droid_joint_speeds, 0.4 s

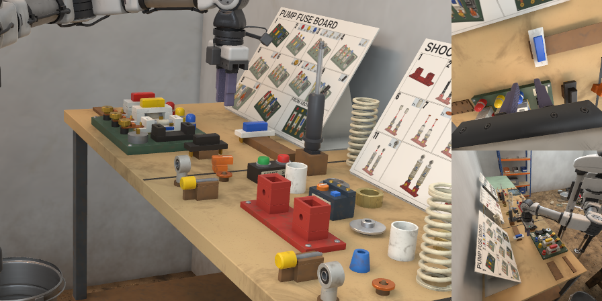R joints -14 95 84 94 84 96 134, 685 -298 863, 0 1 -100, -57 -82 0, 31. Torso joints 532. Base. Camera -728 -1085 1208, 84 46 -28, 50 -87 6

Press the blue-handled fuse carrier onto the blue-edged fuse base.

[0.43, -0.03, 0.10, -0.53, 0.08, -0.06, 0.12, 0.71, 0.000, 0.000, 0.000, 0.000]
